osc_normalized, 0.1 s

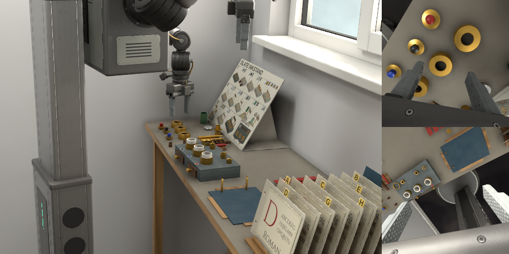R 380 -135 457, 0 0 -100, -45 -89 0, 110. L 492 452 82, -1 0 -100, 97 25 -1, 65. Base. Camera -502 -1456 701, 46 84 -30, 88 -47 3

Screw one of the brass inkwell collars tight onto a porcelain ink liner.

[0.000, 0.000, 0.000, 0.000, 0.000, 0.000, -1.00, 0.023, 0.082, -0.021, 0.010, -0.012, 0.083, -0.18, 0.000, 0.000, 0.000]
